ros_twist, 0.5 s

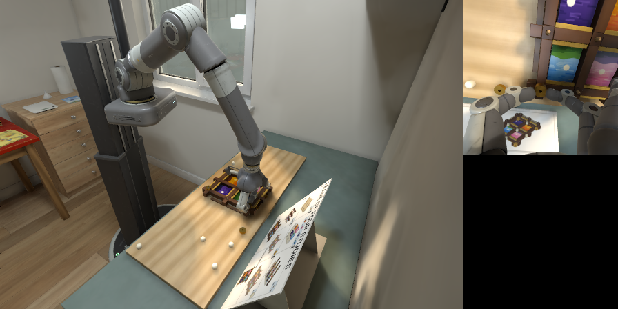R 568 -205 64, 0 0 -100, 31 95 0, 17, tips 0 -22 158, 30 126 155, 0 19 161, -30 126 156. Base. Camera 622 -885 729, -15 83 -54, 98 19 1

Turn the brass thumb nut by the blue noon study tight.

twist: {linear: {x: 0.001, y: 0.000, z: 0.000}, angular: {x: 0.00, y: 0.00, z: -2.09}}
gripper: {position: 0.003}
thumb: {thumb_x: 0.000, thumb_y: 0.000, thumb_z: 0.000}
index: {index_x: 0.000, index_y: 0.000, index_z: 0.000}
middle: {middle_x: 0.000, middle_y: 0.000, middle_z: 0.000}
ring: {ring_x: 0.000, ring_y: 0.000, ring_z: 0.000}
cmd_vel: {linear: {x: 0.000, y: 0.000}, angular: {z: 0.000}}
